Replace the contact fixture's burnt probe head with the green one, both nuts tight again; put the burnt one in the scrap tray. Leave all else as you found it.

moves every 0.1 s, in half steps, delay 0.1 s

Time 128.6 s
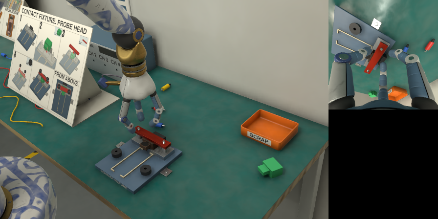C534 R475643452500600500568500573039t500461646i519510648m481511648e436522410

Ri495497499m505497499
hold
hold
R502506500
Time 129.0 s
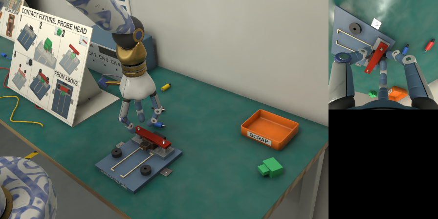C534 R475643452500600500568500573031t500461646i514508647m486508647e436522410

R504514501
R504522501
R502524500
R500520500
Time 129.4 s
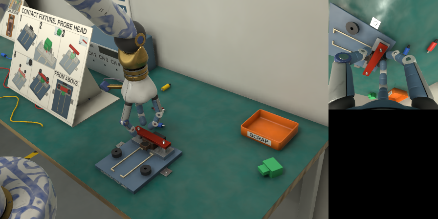C534 R476647452500600500568500573031t500461646i514508647m486508647e438525412

R500512500502500500500
R500506500
hold
hold
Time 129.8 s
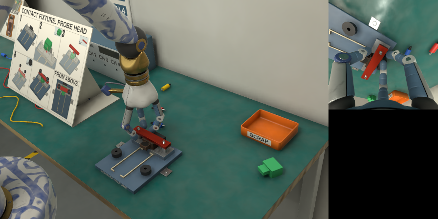C534 R476649452500600501568500573031t500461646i514508647m486508647e439526413

hold
Rt500504500i495497500m504498500
hold
Rt500504500i495497500m505497500
Rt500504501i495497500m505497500
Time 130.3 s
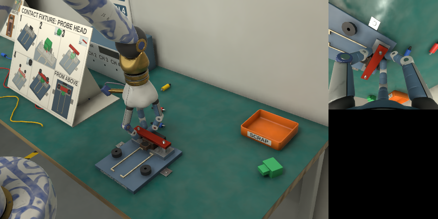C534 R476649452500600501568500573023t500465646i510505647m490506647e439526413

Rt500504501i495497500m505497500
Rt500505500i495497499m505497499
Rt500506499i496498499
Rt500509497i489494493m510494494
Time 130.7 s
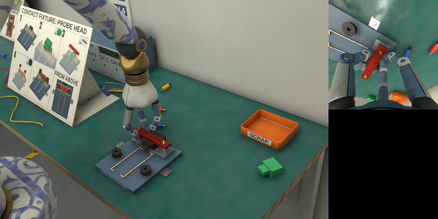C534 R476649452500600501568500573015t500468647i507504648m493504647e439526413

Rt500517494i480489485m519489486
Rt500523490i473484477m526485478
R500496498i474485478
R500490498m526486479
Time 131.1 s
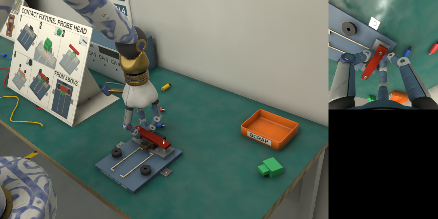C534 R476648452500600501568500573011t500471646i505503646m495503646e439525412

R500482500
R500474500
R493470493
R483468481
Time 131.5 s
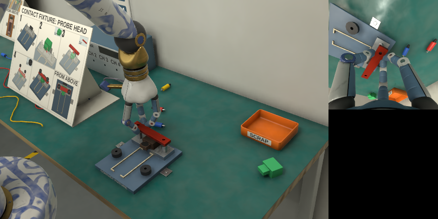C534 R476644452500600501568500573011t500471646i505503646m495503646e437523410

R471474468
R461486456498498500500
R458498452
R456508449
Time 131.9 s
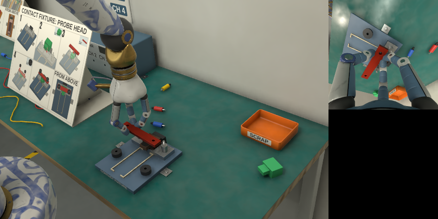C534 R467641442500600500568499574011t500471646i505503646m495503646e431516404

R465522459
R480538476
R492544490
R497540495
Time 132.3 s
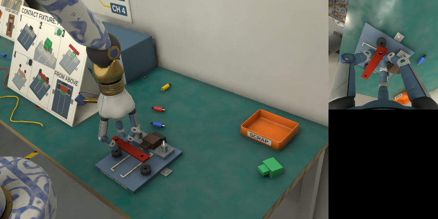C534 R463648437500600500568500573011t500471646i505503646m495503646e432517405

R498528498
R500516500
R500510500
hold
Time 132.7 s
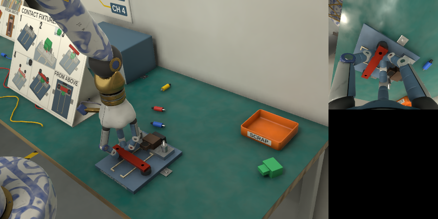C534 R463652437500600500568500573011t500471646i505503646m495503646e434520407

hold
hold
Rt500488500i506503500m494503500
R500500500t500487500
Rt500487500
